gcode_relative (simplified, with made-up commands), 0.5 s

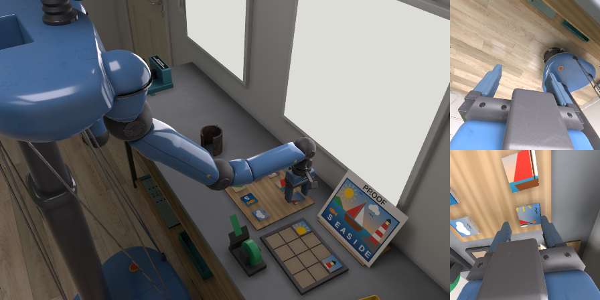R 624 -294 43, 0 0 -100, 100 -8 0, 64. L 173 561 -5, 0 1 -100, 26 -97 -1, 94. Base. Camera -151 -965 1092, 43 63 -64, 83 -56 1

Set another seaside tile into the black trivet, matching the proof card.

T1 G91 G1 X10.7 Y6.5 Z-8.2 A0.0 B0.2 C0.5 S64.5
